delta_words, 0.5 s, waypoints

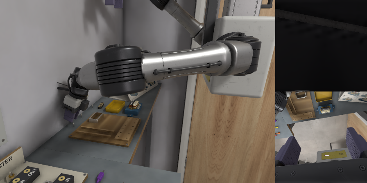R -101 -106 862, 0 100 0, 22 0 98, 94. L -259 333 680, -36 93 8, 22 0 98, 18. Base. Camera 381, 1 31 95, 100 -3 0

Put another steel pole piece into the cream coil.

R right 0 L down 15 away 1 tipaway 0
